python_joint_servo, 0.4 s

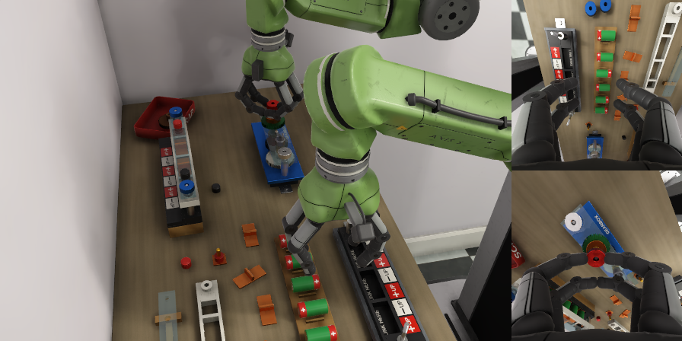R joints 5 -12 31 88 130 135 -18, 436 -227 108, 0 0 -100, -80 60 0, 18, tips 19 -17 130, 18 17 130, -18 7 126, -18 -7 126. L joints -5 -22 50 82 125 142 -50, 426 165 150, 0 0 -100, 100 0 0, 55, tips 18 36 146, 18 -36 146, -18 -36 147, -18 36 146. Torso joints 834. Base. Camera 587 585 683, -11 -74 -66, -98 17 -3
right.servo_j([0.082, -0.213, 0.536, 1.535, 2.261, 2.353, -0.315])
right.gripper.move(0.018)
right.move_thumb(0.019, -0.017, 0.130)
right.move_index(0.018, 0.017, 0.130)
right.move_middle(-0.018, 0.007, 0.126)
right.move_ring(-0.018, -0.007, 0.126)
left.servo_j([-0.095, -0.389, 0.879, 1.425, 2.177, 2.472, -0.870])
left.gripper.move(0.055)
left.move_thumb(0.018, 0.036, 0.146)
left.move_index(0.018, -0.036, 0.146)
left.move_middle(-0.018, -0.036, 0.147)
left.move_ring(-0.018, 0.036, 0.146)
torso.move(0.834)
base.move(0.000, 0.000, 0.000)

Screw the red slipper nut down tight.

right.servo_j([0.122, -0.129, 0.421, 1.583, 2.239, 2.390, 0.544])
right.gripper.move(0.003)
right.move_thumb(0.019, -0.012, 0.127)
right.move_index(0.018, 0.008, 0.126)
right.move_middle(-0.018, 0.008, 0.126)
right.move_ring(-0.018, -0.008, 0.126)
left.servo_j([-0.095, -0.391, 0.880, 1.427, 2.176, 2.473, -0.871])
left.gripper.move(0.056)
left.move_thumb(0.018, 0.035, 0.146)
